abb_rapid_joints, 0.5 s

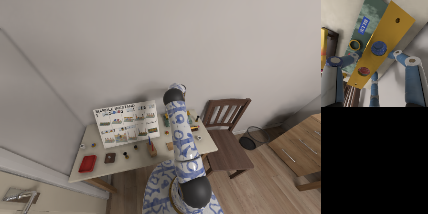R joints -2 57 -32 74 30 59 -31, 603 -160 890, -3 0 -100, 100 -6 -3, 65, tips 0 -40 147, 35 20 146, -35 20 147. Torso joints 571. Base. Camera 20 132 1599, 69 -16 -70, -23 -97 0
MoveAbsJ [-1.6,57.1,-31.5,73.7,30.5,58.9,-30.9], vmax, fine, tool0;
g_MoveTo 64.6;
Set_thumb [0.0,-40.2,146.6];
Set_index [35.0,20.3,146.4];
Set_middle [-34.7,20.4,146.6];
Set_torso [571.3];
Set_base [0.0,0.0,0.0];

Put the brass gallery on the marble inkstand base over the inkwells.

MoveAbsJ [-1.5,57.8,-31.4,73.1,30.5,59.1,-30.5], vmax, fine, tool0;
g_MoveTo 49.6;
Set_thumb [0.0,-32.2,144.8];
Set_index [33.0,15.3,145.5];
Set_middle [-32.7,15.8,146.1];
Set_base [0.0,-0.1,0.0];
